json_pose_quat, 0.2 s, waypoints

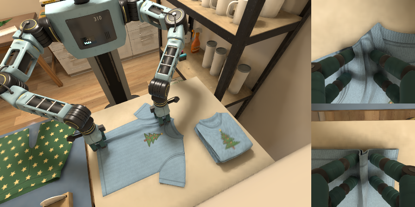R 517 -171 16, 0 0 -100, -100 6 0, 13, tips 19 -13 131, 19 16 131, -19 17 131, -19 -16 131. L 536 136 16, 1 0 -100, 100 -6 1, 20, tips 19 16 131, 19 -20 131, -19 -25 130, -19 23 130. Base. Camera 896 -22 643, -58 22 -78, 43 90 -7
{"right": {"position": [0.517, -0.171, 0.016], "rotation": [0.000, -0.686, 0.728, -0.003], "gripper": 0.013, "thumb": [0.019, -0.013, 0.131], "index": [0.019, 0.016, 0.131], "middle": [-0.019, 0.017, 0.131], "ring": [-0.019, -0.016, 0.131]}, "left": {"position": [0.536, 0.136, 0.016], "rotation": [0.003, 0.728, 0.686, 0.002], "gripper": 0.020, "thumb": [0.019, 0.016, 0.131], "index": [0.019, -0.020, 0.131], "middle": [-0.019, -0.025, 0.130], "ring": [-0.019, 0.023, 0.130]}, "base": [0.000, 0.000, 0.000]}

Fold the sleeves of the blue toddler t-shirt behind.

{"right": {"position": [0.517, -0.172, 0.012], "rotation": [-0.001, -0.685, 0.728, -0.002], "gripper": 0.005, "thumb": [0.019, -0.008, 0.131], "index": [0.019, 0.012, 0.131], "middle": [-0.019, 0.019, 0.131], "ring": [-0.019, -0.011, 0.131]}, "left": {"position": [0.535, 0.136, 0.013], "rotation": [0.001, 0.728, 0.685, 0.000], "gripper": 0.017, "thumb": [0.019, 0.012, 0.130], "index": [0.019, -0.016, 0.130], "middle": [-0.019, -0.022, 0.130], "ring": [-0.019, 0.020, 0.130]}}
